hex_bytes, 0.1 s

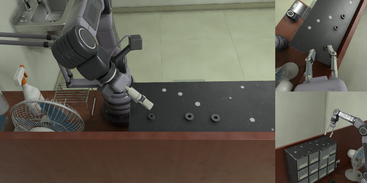R -22 443 333, 53 85 3, 61 -35 -71, 36. Camera 488, -5 78 63, 100 6 0

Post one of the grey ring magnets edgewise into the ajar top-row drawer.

84E8878577BD86A8BE9BF
